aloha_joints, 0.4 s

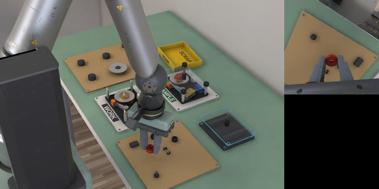R joints 91 23 -15 142 21 18 -71, -42 -299 859, 1 1 -100, 82 58 1, 25. Torso joints 529. Base. Camera -770 95 1657, 71 -36 -60, -46 -89 -2
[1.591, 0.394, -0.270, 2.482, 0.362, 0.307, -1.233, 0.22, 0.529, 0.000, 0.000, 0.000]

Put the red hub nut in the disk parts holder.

[1.641, 0.511, -0.241, 2.477, 0.619, 0.207, -0.992, 0.13, 0.529, 0.000, 0.000, 0.000]
